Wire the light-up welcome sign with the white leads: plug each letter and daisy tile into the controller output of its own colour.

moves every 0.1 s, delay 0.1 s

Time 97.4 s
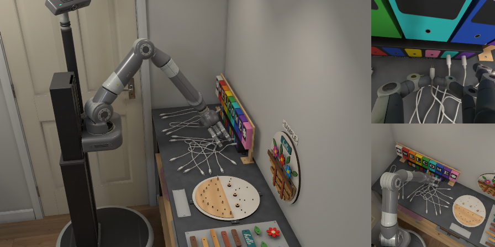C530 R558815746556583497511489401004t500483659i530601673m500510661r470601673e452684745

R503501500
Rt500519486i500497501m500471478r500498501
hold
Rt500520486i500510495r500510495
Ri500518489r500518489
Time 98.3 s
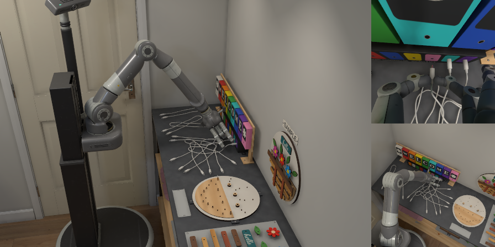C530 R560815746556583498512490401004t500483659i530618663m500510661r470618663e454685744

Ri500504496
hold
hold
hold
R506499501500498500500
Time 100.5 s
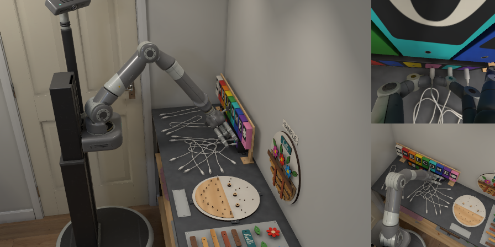C530 R565815747557582500515489402006t500482659i530623659m500511661r470626655e458687742

R499504501496500488500t500492499i500501499m500510499r500499501
R499504502495499485500t500494499i500501499e484516546
R499503500495499484500t500498499m500505500e484522549
R500503499495499484500i500503497
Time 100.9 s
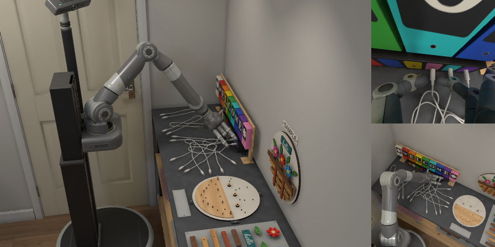C530 R565816747568573497514483403020t500476658i530622660m500519660r470625656e454691753

R500503499495498485500i500504496r500500501
R500502500496499491500t500501500
R500501499498500496500
R500500500
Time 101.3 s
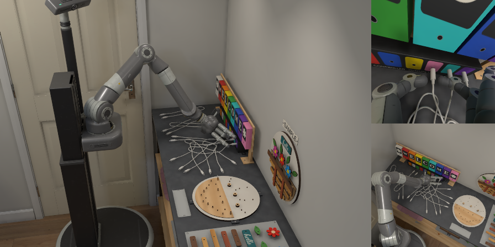C530 R566817747581558494512473404022t500476658i530622660m500521660r470626656e449701769

Ri500505496
Rt500504500i500503497m500495500
Rt500505500
Rm500494500
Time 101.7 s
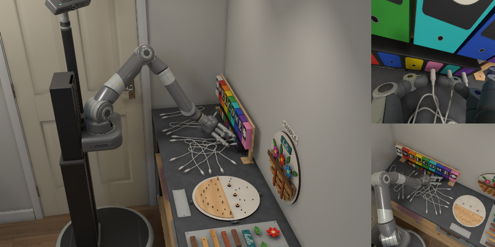C530 R566817747581558494512473404018t500478658i530624657m500519661r470625657e449701770

Rt500504500m500494500
R500500499t500503500m500494500
Rt500504500m500499499
Rt500502498i500499501m500494496r500499501
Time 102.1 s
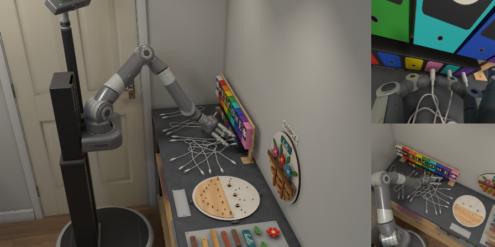C530 R566817747581558494512473404009t500482658i530624657m500514661r470625657e449701770

Rt500509494i500494505m500483489r500496504
Rt500515489i500493506m500473481r500493506
Rt500517489i500492506m500472480r500492507
Rt500518489i500492506m500471480r500492506
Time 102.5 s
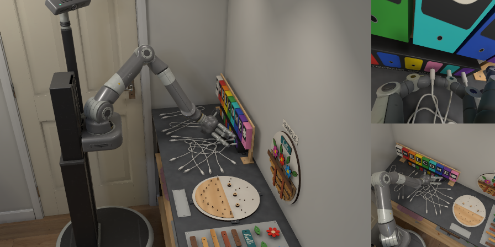C530 R566817747581558494512473404005t500483657i530620661m500512659r470622660e449701769

Ri500492506r500492506
Ri500492505r500492506
Ri500492505r500492505
Ri500492505
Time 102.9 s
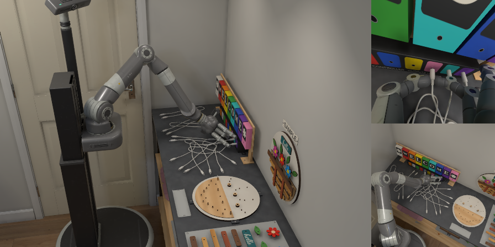C530 R566817747581558494512473404005t500483657i530609669m500511660r470611668e449701769

Rt500518488i500509494r500508493
Ri500517488r500516488
Ri500517488r500517487
Ri500512490r500511491
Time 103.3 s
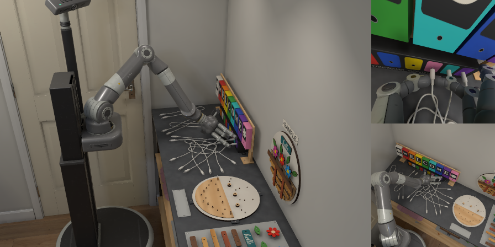C530 R566817747581558494512473404005t500483657i530614665m500511660r470615665e449701770

Rr500506495
hold
hold
hold
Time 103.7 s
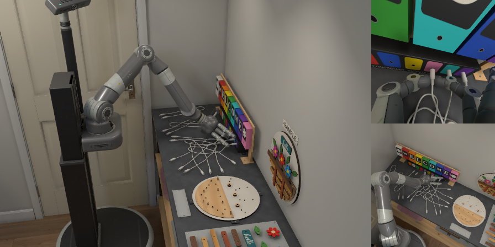C530 R566817747581558494512473404005t500483657i530626655m500511660r470627655e449701770

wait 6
R500502500
R501503500
R504503500
R507502500
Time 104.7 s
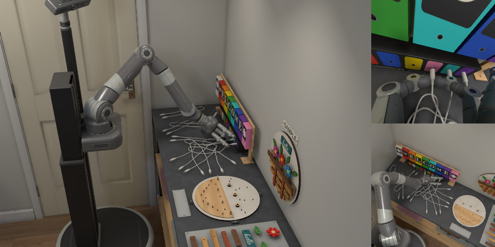C530 R566818747581558494512473404005t500483657i530626655m500512660r470627655e449702770

R511500500
R513499500
hold
R508500500
